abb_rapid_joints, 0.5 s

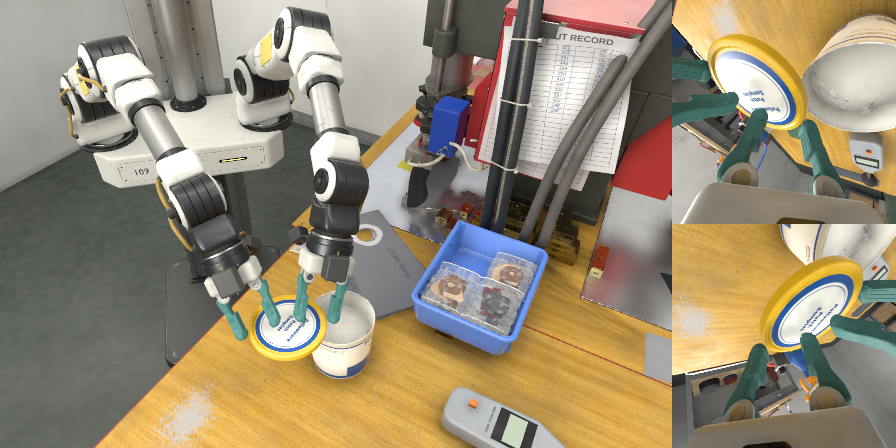R joints -25 52 -3 60 8 30 25, 663 83 161, 54 27 -79, 2 94 33, 36. L joints 19 48 21 70 10 38 -10, 664 173 161, 47 -31 -83, 1 94 -34, 36. Torso joints 567. Camera 1123 88 737, -73 18 -65, 24 97 0
T_ROB_R: MoveAbsJ [-24.7,52.3,-3.3,60.3,8.4,30.1,24.7], vmax, fine, tool0;
T_ROB_R: g_MoveTo 36.0;
T_ROB_L: MoveAbsJ [18.9,47.6,21.4,70.4,9.6,37.8,-10.0], vmax, fine, tool0;
T_ROB_L: g_MoveTo 36.2;
Set_torso [567.3];

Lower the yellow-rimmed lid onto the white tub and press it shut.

T_ROB_R: MoveAbsJ [-39.3,53.0,-11.2,59.8,5.2,30.4,40.6], vmax, fine, tool0;
T_ROB_R: g_MoveTo 35.0;
T_ROB_L: MoveAbsJ [33.8,43.5,26.5,78.9,13.4,39.6,-23.8], vmax, fine, tool0;
T_ROB_L: g_MoveTo 35.2;
